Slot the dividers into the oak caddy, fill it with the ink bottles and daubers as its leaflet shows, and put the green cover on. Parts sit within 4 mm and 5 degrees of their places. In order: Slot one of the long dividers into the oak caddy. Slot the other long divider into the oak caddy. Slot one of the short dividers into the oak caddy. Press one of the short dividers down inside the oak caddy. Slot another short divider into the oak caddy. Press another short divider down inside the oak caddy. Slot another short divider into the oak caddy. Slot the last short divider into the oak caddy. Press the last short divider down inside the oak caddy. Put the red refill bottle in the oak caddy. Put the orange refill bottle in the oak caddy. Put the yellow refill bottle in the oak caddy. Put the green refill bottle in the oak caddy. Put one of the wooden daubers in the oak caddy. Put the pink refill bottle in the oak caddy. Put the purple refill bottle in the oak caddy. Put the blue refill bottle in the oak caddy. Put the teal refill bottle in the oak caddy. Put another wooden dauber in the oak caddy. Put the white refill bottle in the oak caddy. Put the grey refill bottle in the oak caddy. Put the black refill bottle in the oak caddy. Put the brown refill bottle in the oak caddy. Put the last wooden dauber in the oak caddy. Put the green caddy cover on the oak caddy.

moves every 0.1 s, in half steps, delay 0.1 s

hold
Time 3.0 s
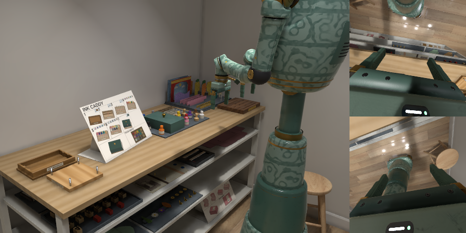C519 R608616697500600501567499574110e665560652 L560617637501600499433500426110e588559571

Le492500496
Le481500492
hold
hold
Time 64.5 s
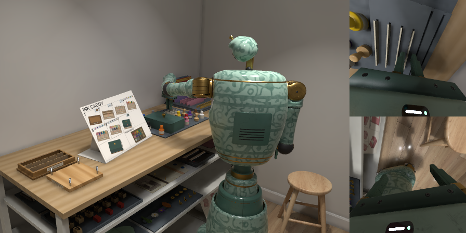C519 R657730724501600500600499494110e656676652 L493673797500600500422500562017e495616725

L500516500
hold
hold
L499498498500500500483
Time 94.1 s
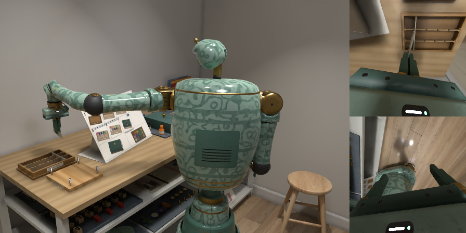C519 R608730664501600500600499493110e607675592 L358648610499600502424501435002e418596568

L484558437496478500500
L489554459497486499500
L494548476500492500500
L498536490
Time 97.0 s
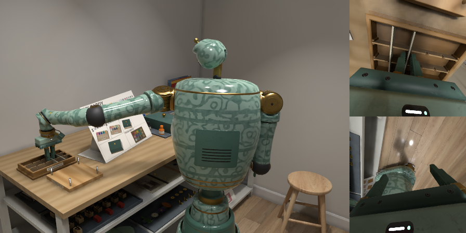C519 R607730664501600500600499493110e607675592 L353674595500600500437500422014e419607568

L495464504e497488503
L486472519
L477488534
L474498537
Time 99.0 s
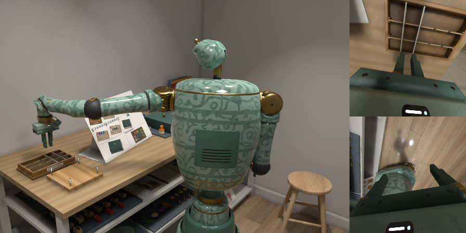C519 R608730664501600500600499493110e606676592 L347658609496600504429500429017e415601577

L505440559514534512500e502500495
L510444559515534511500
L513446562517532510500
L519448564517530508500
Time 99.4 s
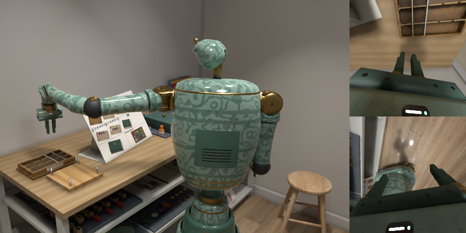C519 R607730664501600500600499493110e607675592 L348646622491598516414500449017e415601576

L524448566518530507500
L530448570521532508500
L535448572523532508500e498510505
L541448576522530506500e495510513
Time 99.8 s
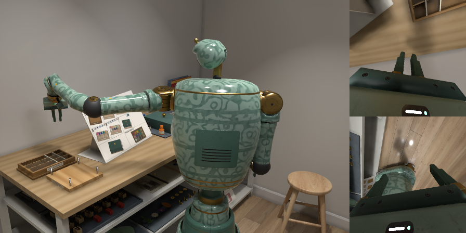C519 R608730664501600500600499493110e607675592 L354635636490594532405500470017e415601576

L543448581521530504500e493506520
L547450589519530503500e491502530
L547454591518530501500
L547458595517532499500
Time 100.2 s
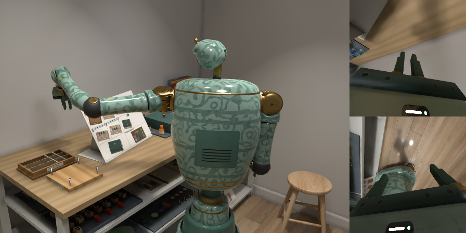C519 R608730664501600500600499493110e607675592 L362625652495589545401499489017e414602580

L545460596514532498500
L542464599510532498500
L542468599508530499500
L542474599506530499500
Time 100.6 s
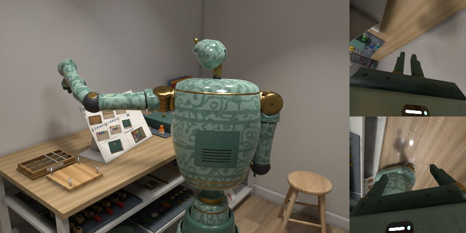C519 R608730664501600500600499493110e607675592 L373616676509584554401500516017e410598597

L543478597503530501500
L545482596498528501500
L549488594496526502500
L556494591495524504500
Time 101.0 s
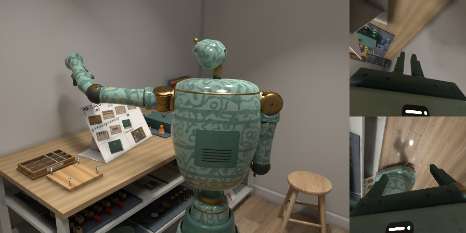C519 R607730664501600500600499493110e607675592 L381612694520583552406501535017e411594613

Re500498500 L561500587493522505500e525476585
L568506582490520507500e529476579
L572508576489516509500
L576518570485512511500
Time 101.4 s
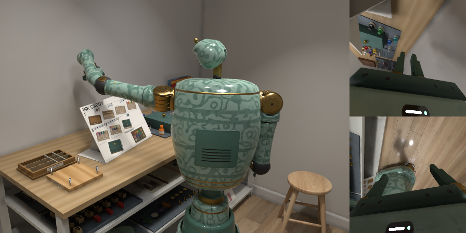C519 R608730664501600500600499493110e607675592 L396612716526587541415500552017e418588636

L579522564485512511500
L583526558483510512500
L585528551484508513500
L587530546484506513500
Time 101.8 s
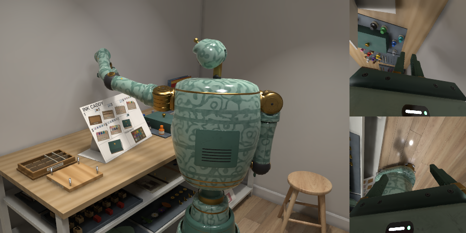C519 R608730664501600500600499493110e607675592 L412617728522593530419500559017e424587647

L591534540482504514500
L593536534482504514500
L594540527482504514500e546500546
L591544515484502513500e539500540
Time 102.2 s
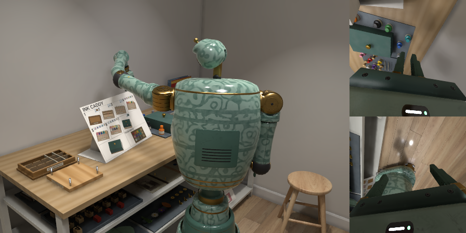C519 R608730664501600500600499493110e607675592 L431624737513598516421500562017e434588658

L592548506483502512500
L585558496487500510500
L576570489489500509500
L555580485492500506500
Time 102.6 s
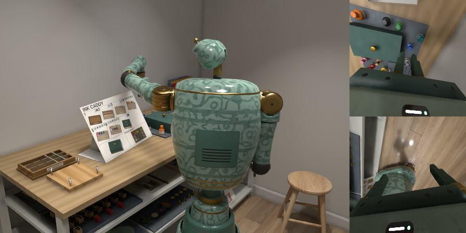C519 R608730664501600500600499493110e606675592 L451635739503600504422500563017e441589665

L535584490
L518576492498500501500
L509560496
L504540498
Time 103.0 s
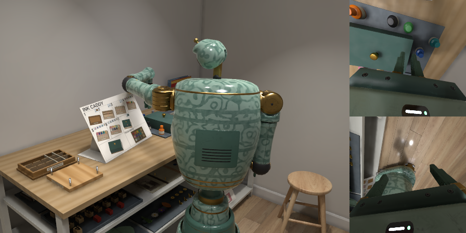C519 R608730664501600500600499493110e606675592 L459653737500600500422500563017e442597666

L501524497
hold
hold
L500498500
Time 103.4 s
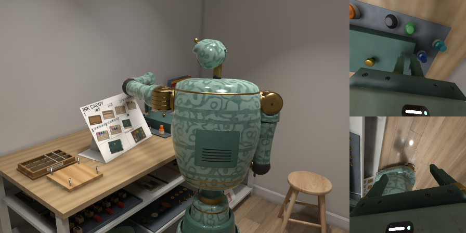C519 R608730664501600500600499493110e607675592 L460659736500600500422500563017e442600666

hold
hold
B501499500
B504497500
B508495500
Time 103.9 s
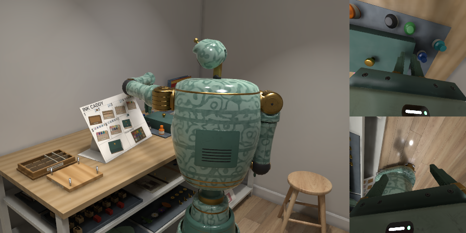C519 R608730664501600500600499493110e607675592 L460659737500600500422500563017e443600666

B511492500
B513490500
B516488501
B519486501
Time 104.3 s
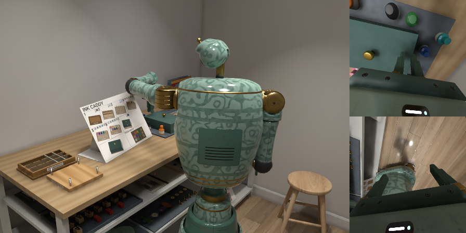C519 R612730669501600500600499493110e610675596 L464659741500600500422500563017e446600670

B521484500
B524483500
B525482501
B526480501
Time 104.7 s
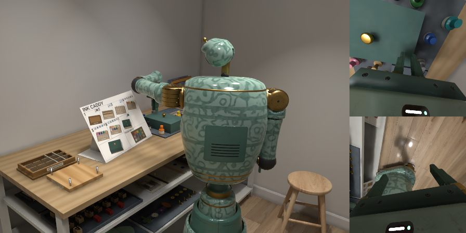C519 R620730680501600500600499493110e619675608 L472659752500600500422500562017e455600681

B528479501
B529479501
B529479500
B529479500
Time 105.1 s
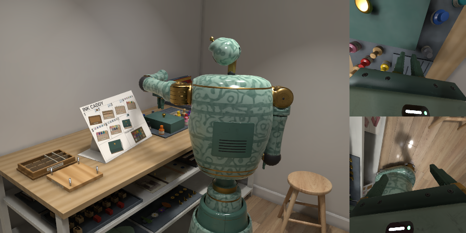C519 R630730692501600500600499493110e629675619 L482659763500600500422500562017e465600693

B528479501
B527479501
B526481500
B525482500
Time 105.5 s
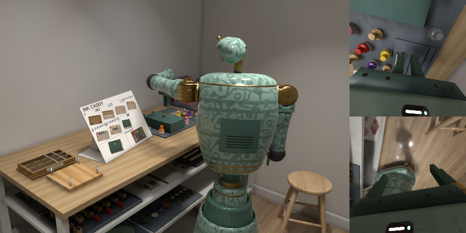C519 R639730703501600500600499494110e638675631 L491659774500600500422500562017e474600704

B524483501
B521484501
B519486500
B516488500
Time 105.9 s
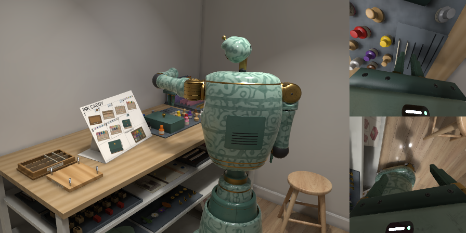C519 R646730712501600500600499494110e646675640 L498659783500600500422500562017e481600713

B513490501
B511492501
B508494500
B504497500
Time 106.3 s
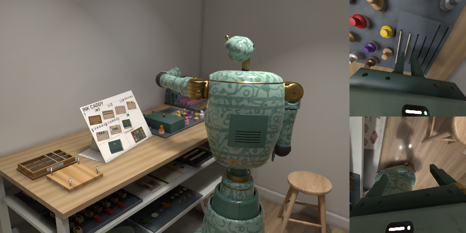C519 R650730717501600500600499494110e650675645 L502659788500600500421500562017e485600717

hold
hold
hold
hold
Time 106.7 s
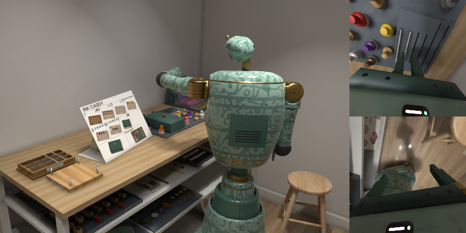C519 R650730717501600500600499494110e650675645 L502659788500600500421500562017e485600717

hold
hold
L502510499
L504522500
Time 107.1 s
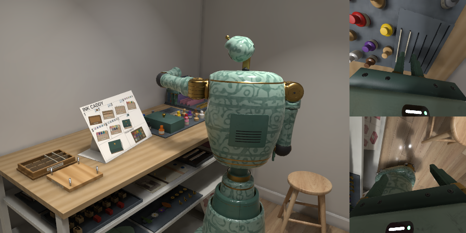C519 R650730717501600500600499494110e650675645 L502659788500600500421500562017e485600717

L506540504
L509552505500502500500
L508556503
L505552502
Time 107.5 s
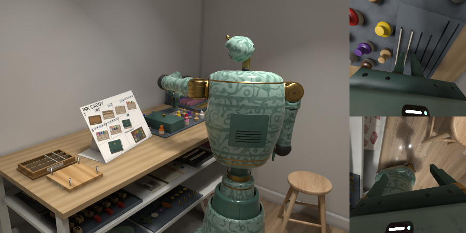C519 R650730717501600500600499494110e650675645 L503671789500600500422500563017e488605719

L503538501
L502524499
L502510499
hold
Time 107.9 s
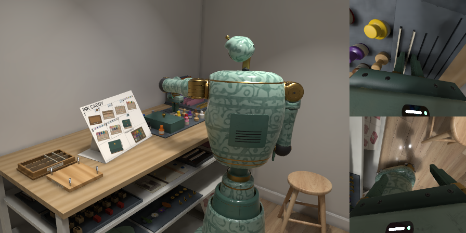C519 R650730717501600500600499494110e650675645 L504677789500600500422500562017e489608719

hold
L499498498500500500483
hold
L500500500
hold
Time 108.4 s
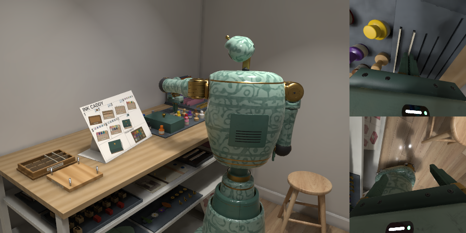C519 R650730717501600500600499494110e650675645 L504677789500600500422500562002e489608719

L502498499
L500490500
L499478498
L498462496502500499500
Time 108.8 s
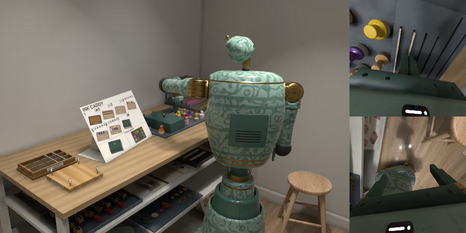C519 R650730717501600500600499494110e650675645 L504675789500600500422500563002e489607719

L492448492
L474436480505496496500
L456434466508492492500
L440436454510488492500
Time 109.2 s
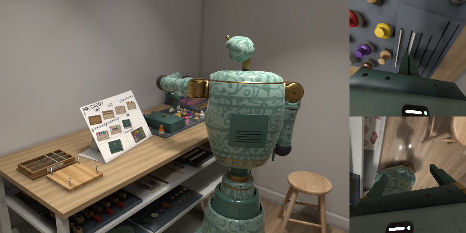C519 R650731717501600500600499494110e650675645 L502666787501600502421500562002e483603716

L433440448511488491500
L428444446511488491500
L426446446511486491500
L426450446510486492500
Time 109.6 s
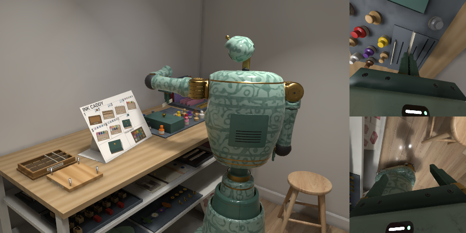C519 R650730717501600500600499494110e650675645 L486651775507599513416499554002e465598695

L423450445510486494500
L421450444508484494500
L423450445508484494500
L422452448507484497500
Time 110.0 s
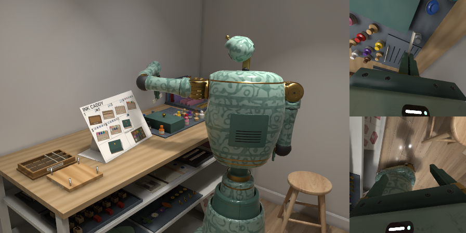C519 R650730717501600500600499494110e650675645 L469641764510597521410500544002e457596679

L421454446504482498500
L420456442502482499500
L421458440502482499500
L419462436500480500500
